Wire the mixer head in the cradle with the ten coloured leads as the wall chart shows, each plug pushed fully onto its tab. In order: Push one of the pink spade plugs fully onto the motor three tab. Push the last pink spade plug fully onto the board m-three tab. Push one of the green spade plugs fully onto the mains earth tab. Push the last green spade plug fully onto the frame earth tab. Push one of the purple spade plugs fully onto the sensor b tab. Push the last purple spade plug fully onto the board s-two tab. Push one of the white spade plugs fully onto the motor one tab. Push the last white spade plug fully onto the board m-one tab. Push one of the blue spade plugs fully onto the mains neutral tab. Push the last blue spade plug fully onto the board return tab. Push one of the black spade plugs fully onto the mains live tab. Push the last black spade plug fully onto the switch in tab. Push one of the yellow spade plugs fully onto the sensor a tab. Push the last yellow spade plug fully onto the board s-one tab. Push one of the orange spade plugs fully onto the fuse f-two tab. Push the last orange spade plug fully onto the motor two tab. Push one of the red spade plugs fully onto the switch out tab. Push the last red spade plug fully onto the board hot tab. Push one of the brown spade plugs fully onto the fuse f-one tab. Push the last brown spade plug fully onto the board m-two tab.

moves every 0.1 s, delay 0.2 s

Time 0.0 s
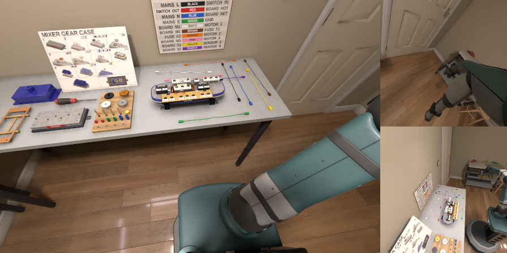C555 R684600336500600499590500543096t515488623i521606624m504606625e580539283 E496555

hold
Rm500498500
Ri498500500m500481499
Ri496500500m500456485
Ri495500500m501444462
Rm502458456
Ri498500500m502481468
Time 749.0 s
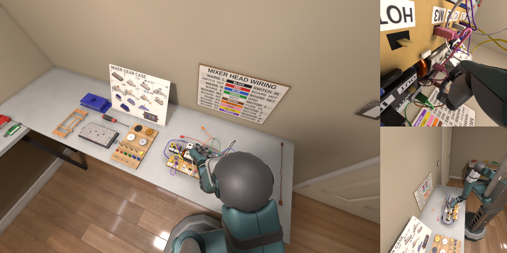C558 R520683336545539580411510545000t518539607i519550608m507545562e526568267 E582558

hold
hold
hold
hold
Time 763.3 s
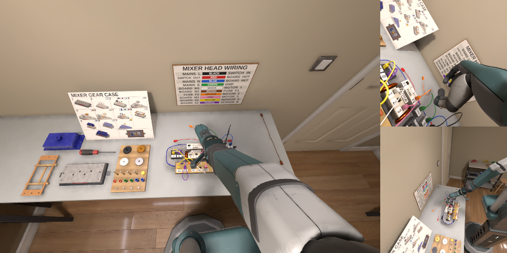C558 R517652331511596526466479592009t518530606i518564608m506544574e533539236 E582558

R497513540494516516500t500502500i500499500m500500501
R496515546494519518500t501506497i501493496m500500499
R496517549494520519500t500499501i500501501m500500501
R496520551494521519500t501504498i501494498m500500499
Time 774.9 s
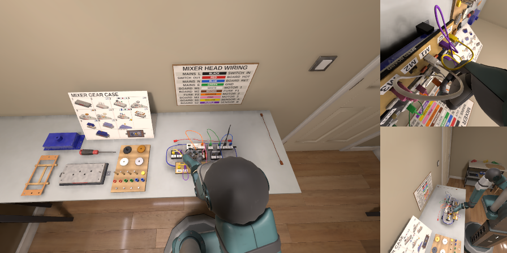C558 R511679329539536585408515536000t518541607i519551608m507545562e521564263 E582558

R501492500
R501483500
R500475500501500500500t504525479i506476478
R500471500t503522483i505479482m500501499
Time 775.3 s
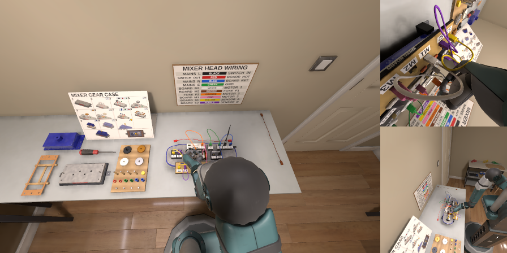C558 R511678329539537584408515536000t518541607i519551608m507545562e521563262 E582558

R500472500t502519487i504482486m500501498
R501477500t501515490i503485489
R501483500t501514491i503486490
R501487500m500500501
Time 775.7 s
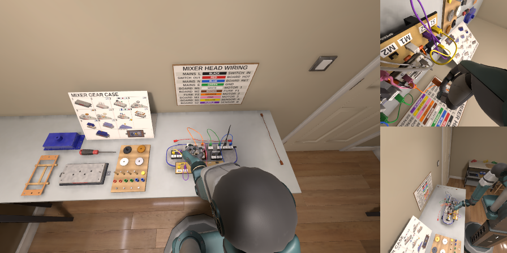C558 R511665329539536585408515536000t518541607i519552609m507546561e524552253 E582558

R500493500
hold
Rm500499501
hold
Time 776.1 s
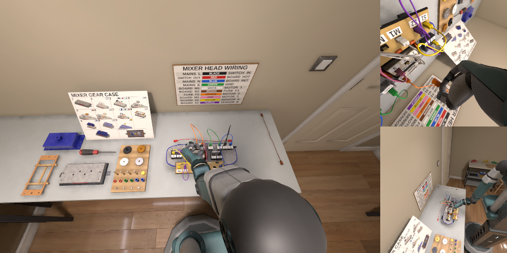C558 R511661329539536585408515536000t518540607i519552609m507546562e525550250 E582558

hold
B497500497
B488500487
B475501473
R499500499 B462501459
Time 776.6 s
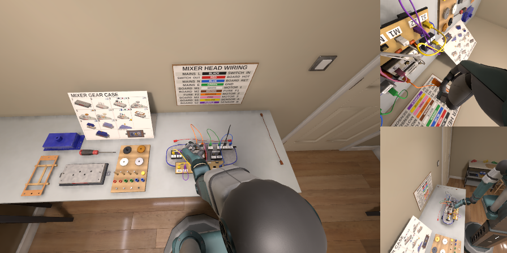C558 R511661329539536585408515536000t518540607i519552609m507545562e524550250 E582558

B451502450
R500500500 B443503441
B438504434
B437504434
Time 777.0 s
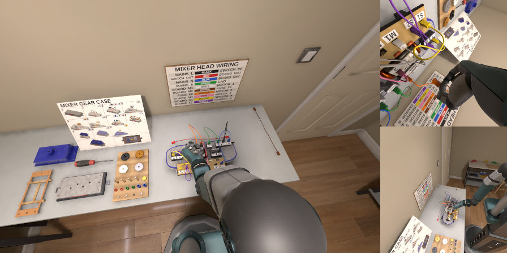C558 R512661329539536585408515536000t518540607i519552609m507545562e526550251 E582558

R501500500 B438504436
B441503439
B449503447
B458502456
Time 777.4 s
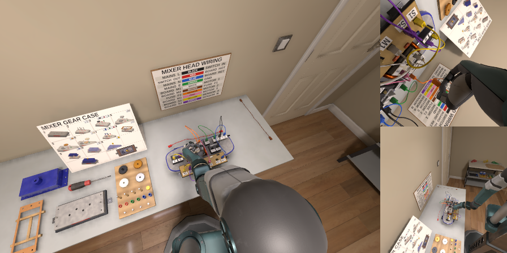C558 R512661329539536585408515536000t518540607i519552609m507545562e527550251 E582558

R501500500 B470501469
B483501483
R500500500
hold
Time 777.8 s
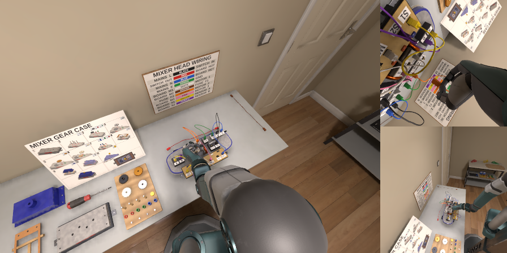C558 R512661329539536585408515536000t518540607i519552609m507545562e526550251 E582558

hold
hold
hold
hold
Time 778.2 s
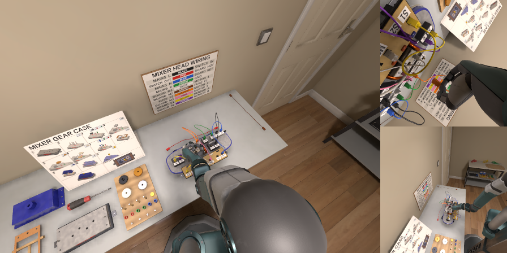C558 R512661329539536585408515536000t518540607i519552609m507545562e525550250 E582558

hold
hold
hold
R500505501 B500500500
R500511502501500499500
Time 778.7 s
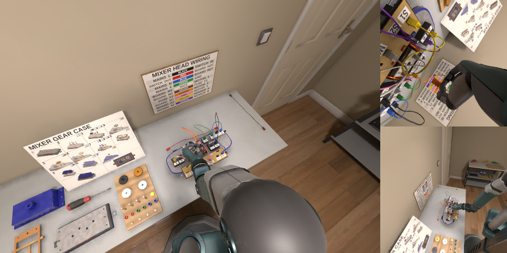C558 R512661329539536585408515536000t518540607i519552609m507545562e525550250 E582558

R500518504501499498500
R500522505501499497500
R500523505502499497500
R499522504502499498500
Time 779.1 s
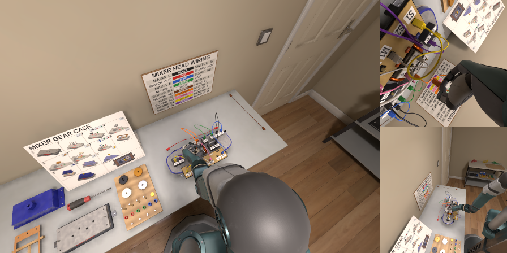C558 R512665330539535585408516536000t518540607i519552609m507545562e524553254 E582558

R499520503
R499516502500500499500
R500512500
R500508499
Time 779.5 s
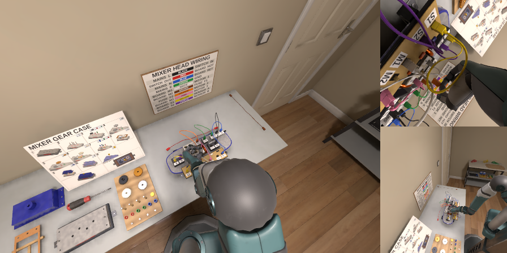C558 R511675332539531586408518535000t518540607i519552609m507545562e522562262 E582558

hold
R500501500500500500500
hold
hold
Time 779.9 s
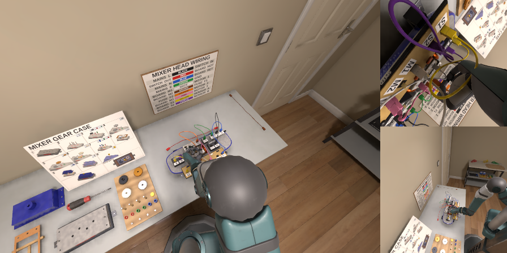C558 R512678332539531586408519535000t518540607i519552609m507545562e521565264 E582558

R500503499
R500506499
hold
R500502500
R500503500
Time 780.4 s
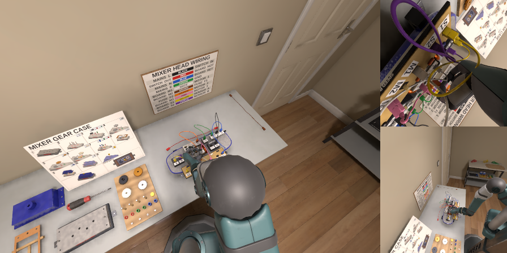C558 R511680332539532586408519535000t518540607i519552609m507545562e521567265 E582558

R500505500
R500506500
R500505500
Rt502515490i504485489
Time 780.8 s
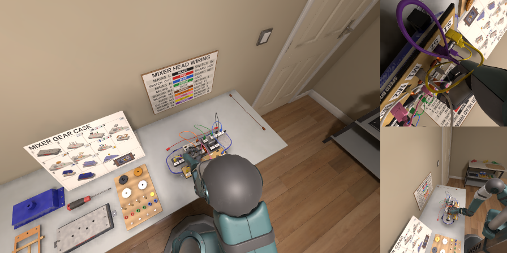C558 R511681332539532586408519535000t518540607i519552609m507545562e521568265 E582558

Rt502518487i504483486
Rt503521485i505481484
Rt503523482i505479481
Rt504525480i506477479
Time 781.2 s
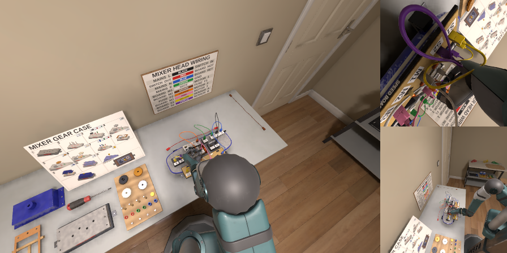C558 R511682332539532586408519535000t518540607i519552609m507545562e520569266 E582558

Rt505527477i507475476
hold
hold
hold
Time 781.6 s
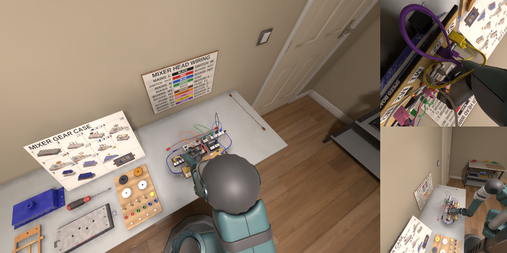C558 R511682332539532586408519535000t518541607i519551609m507545562e520569266 E582558

R501503500
R501504500i507475477
R501505501
R500506501
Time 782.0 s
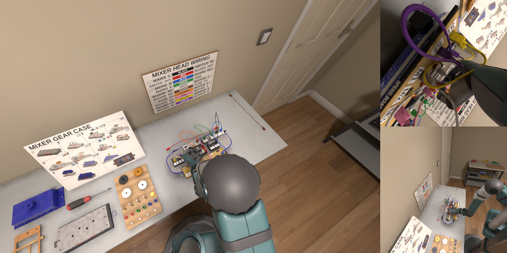C558 R511683332539531586408519535000t518541607i519551608m507545562e520569266 E582558

R501506500
hold
hold
hold
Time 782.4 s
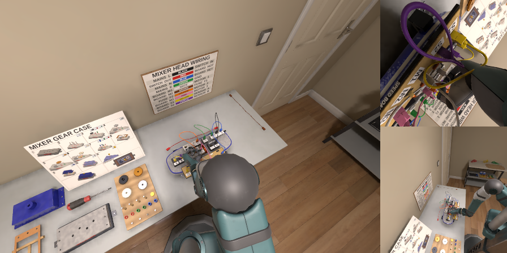C558 R511683333539531587408518535000t518541607i519551609m507545562e520570267 E582558

R500506499
R499506499
hold
hold
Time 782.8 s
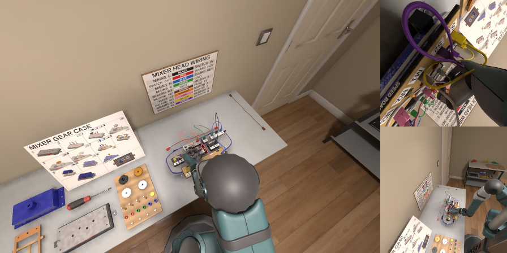C558 R511683332539531587408518535000t518541607i519551609m507545562e520570267 E582558

R503505500
R504505501
R504505501
hold
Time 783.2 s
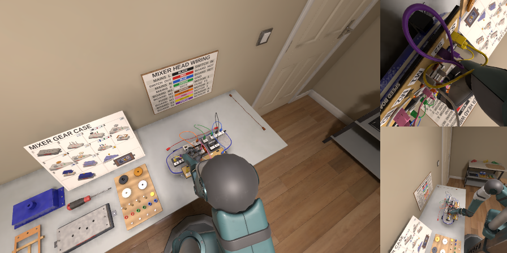C558 R511683332539531587408519535000t518541607i519551608m507545562e520570267 E582558

R500505499
R499505498
R499505498
R500505499
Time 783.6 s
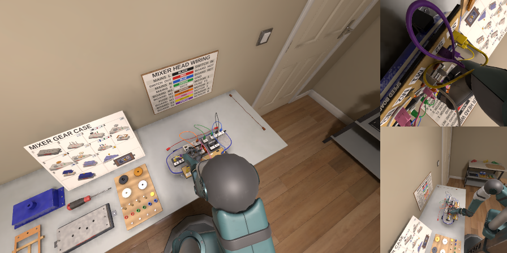C558 R511683332539531587408518535000t518541607i519551608m507545562e520570267 E582558

R502505500
R504505501
hold
hold
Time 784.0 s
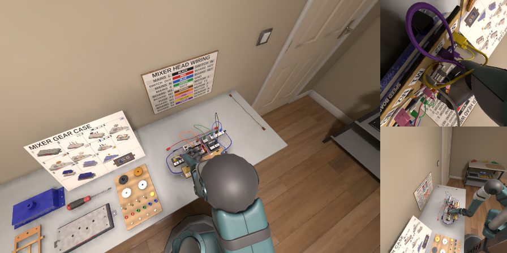C558 R511683332539531587408518535000t518541607i519551608m507545562e520570267 E582558

R501504500
R500504499
hold
hold
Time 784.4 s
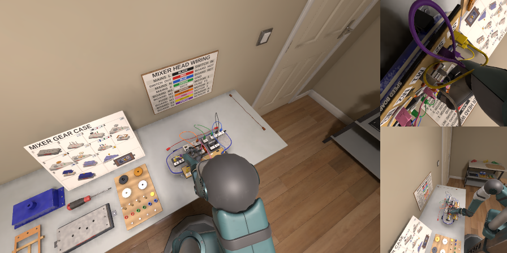C558 R511683332539531586408519535000t518541607i519551608m507545562e520570267 E582558

hold
R501506499
R501508499
R502510499
R502512499
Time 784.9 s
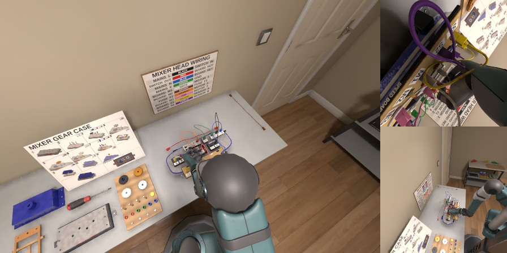C558 R511683332539531587408518535000t518541607i519551608m507545562e520570267 E582558

R502513499
R501512499
hold
hold
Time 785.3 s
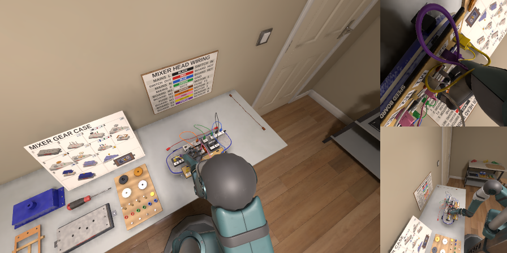C558 R511684333539531587408518535000t518541607i519551608m507545562e520572268 E582558

hold
R502514499
R502516499
hold
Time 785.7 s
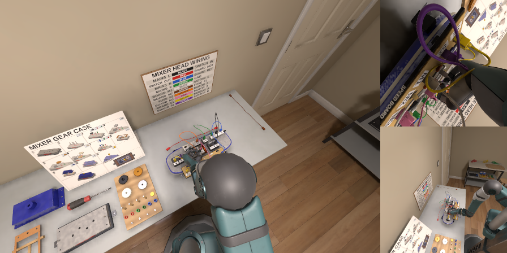C558 R511684333539531587408518535000t518541607i519551609m507545562e520572268 E582558

hold
R501510499
R501505499
R501501499
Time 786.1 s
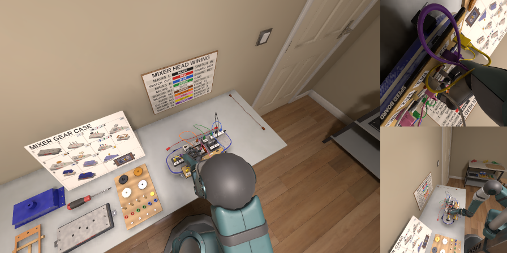C558 R511685333539531587408518535000t518541607i519551609m507545562e520572269 E582558

R501497500
R501497500
Ri507475476
R501500500
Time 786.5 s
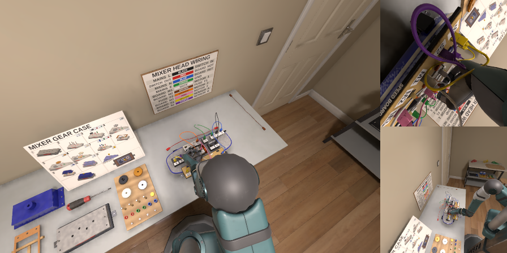C558 R511683332539532586408519535000t518541607i519551609m507545562e520570266 E582558

R501501500
hold
Rt504526479i506476478
Rt503523482i505479481m500501499
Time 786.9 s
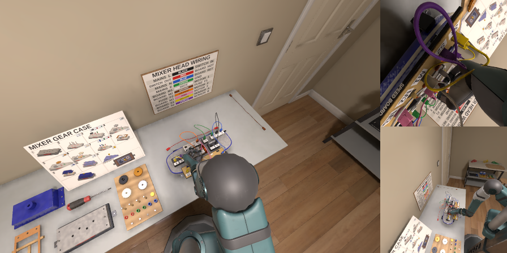C558 R512684332539532586408519535000t518541607i519551609m507545562e520570267 E582558

Rt503519486i505482485m500501498
Rt502516489i504485488
Rt501514491i503486490m499500500
Rm500500501
R500501500
Rm500500501
Rt502515490
